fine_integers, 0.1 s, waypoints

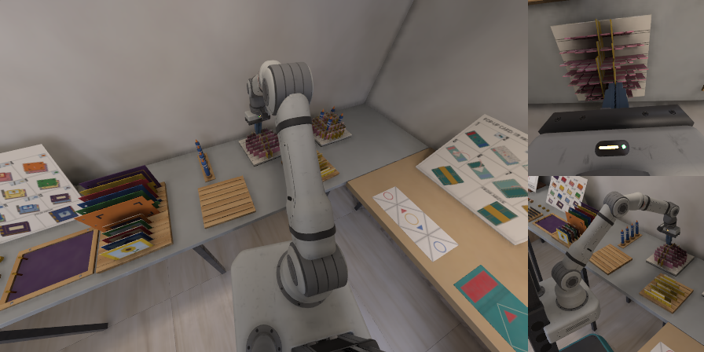R 704 26 911, 0 0 -100, -28 96 0, 1. Camera -3 136 1482, 60 -12 -79, -19 -98 0
70352,2613,91091,-4454,31087,0,98

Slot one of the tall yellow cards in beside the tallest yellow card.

70298,2599,91045,-4240,31137,14,1098
